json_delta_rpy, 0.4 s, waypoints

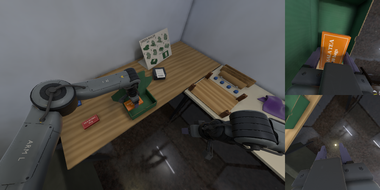R 344 -250 210, 21 12 -97, 0 -99 -12, 44. L 569 67 119, 0 0 -100, -83 -55 0, 74. Base. Head 0 57. Camera 230 0 751, 54 0 -84, 0 -100 0

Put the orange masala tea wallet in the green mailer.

{"right": {"position": {"x": 0.4, "y": 0.1, "z": 0.9}, "rotation": {"roll": 0.0, "pitch": -0.1, "yaw": 0.0}}, "left": {"position": {"x": 31.3, "y": -42.8, "z": -3.4}, "rotation": {"roll": 0.0, "pitch": -0.3, "yaw": 0.0}, "grip": 0.76}, "base": {"forward": 0.0, "left": -0.1, "turn_left": 0.0}, "head": {"pan": 0.1, "tilt": -0.1}}
